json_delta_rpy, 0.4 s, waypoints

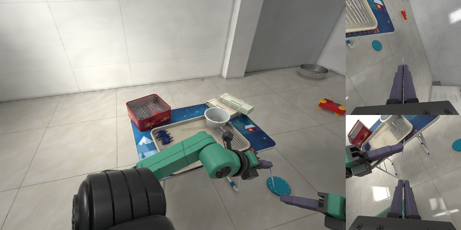R 459 165 587, -7 66 -75, 71 -50 -50, 4. L 500 269 585, 88 -6 -47, 43 -35 84, 2. Camera 89 80 1048, 33 72 -61, 91 -42 0

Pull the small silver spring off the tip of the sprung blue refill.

{"right": {"rotation": {"roll": 0.0, "pitch": -0.1, "yaw": 0.0}, "grip": 0.00}, "left": {"position": {"x": -26.2, "y": 108.3, "z": -11.9}, "rotation": {"roll": 10.9, "pitch": 12.8, "yaw": -19.4}, "grip": 0.00}}
